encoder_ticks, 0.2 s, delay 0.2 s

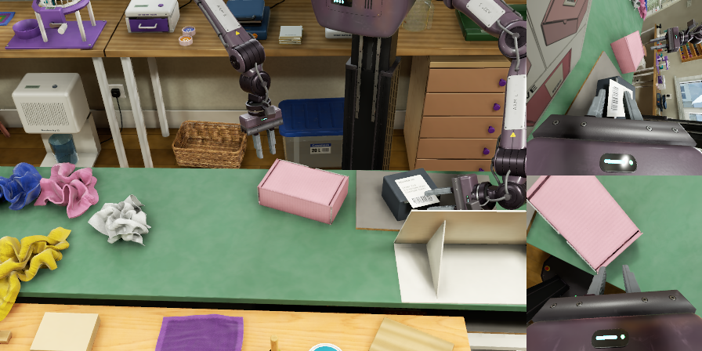R joints 96 40 -123 107 -45 -8 99, 471 -125 116, 18 19 -96, 81 -59 3, 30. L joints 74 55 -125 53 -19 79 90, 482 350 105, -5 -88 -48, -47 -40 79, 32. Torso joints 820. Base. Camera 1692 515 1203, -67 -36 -65, -43 90 -5
3136,2504,645,3264,1531,1952,3172,30,2891,2675,628,2650,1830,2945,3077,32,820,0,0,2048

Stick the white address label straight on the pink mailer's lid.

3136,2504,645,3263,1532,1952,3171,30,2875,2690,646,2692,1826,2906,3076,32,820,0,0,2048
